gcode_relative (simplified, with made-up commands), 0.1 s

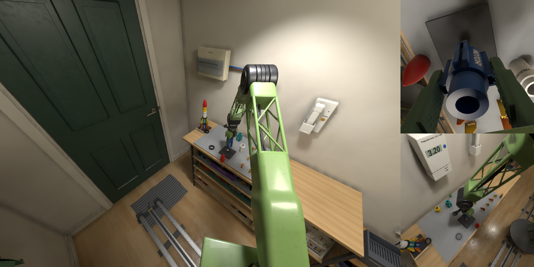R 912 116 138, 0 -1 -100, 84 -54 0, 54. Base. Camera 24 210 931, 76 14 -63, 18 -98 0

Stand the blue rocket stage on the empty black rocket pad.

G91 G1 X0.3 Y0.7 Z-13.4 A0.0 B0.0 C0.0 S44.6
